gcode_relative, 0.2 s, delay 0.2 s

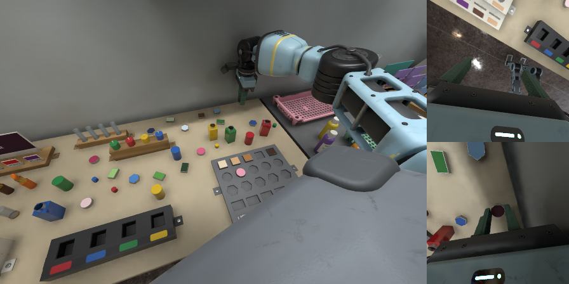R 644 -469 828, 2 1 -100, 92 -39 1, 29. L 335 369 978, 0 0 -100, 0 -100 0, 110. Base. Head -32 50. Camera 195 -41 1260, 54 -34 -77, -53 -85 0

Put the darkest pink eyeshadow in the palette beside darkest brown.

T1 G91 G1 X-23.2 Y5.6 Z23.2 A0.0 B0.0 C0.0 S26.6
